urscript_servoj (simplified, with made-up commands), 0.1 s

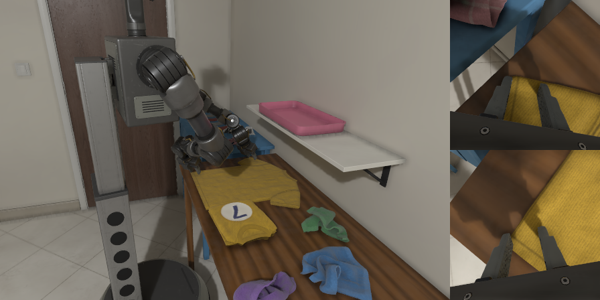R joints 34 -8 -104 80 -10 -67 83, 311 186 18, 42 33 -84, 61 -79 0, 36. L joints 53 14 -87 48 -29 -46 123, 677 219 18, 53 22 -82, 39 -92 0, 36. Torso joints 865. Base. Camera -160 -1109 699, 41 83 -38, 90 -44 1
right: servoj([0.5895, -0.1427, -1.8164, 1.3882, -0.1765, -1.1679, 1.4407])
right: rq_move(171)
left: servoj([0.9307, 0.2387, -1.5259, 0.8453, -0.5023, -0.7969, 2.1455])
left: rq_move(171)
set_torso([0.865])
set_base([0.000, 0.000, 0.0000])

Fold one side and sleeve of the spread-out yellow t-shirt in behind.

right: servoj([0.5868, -0.1352, -1.8034, 1.3835, -0.1863, -1.1540, 1.4381])
right: rq_move(178)
left: servoj([0.9297, 0.2234, -1.5285, 0.8150, -0.4927, -0.7833, 2.1361])
left: rq_move(176)
set_base([0.000, 0.000, -0.0002])
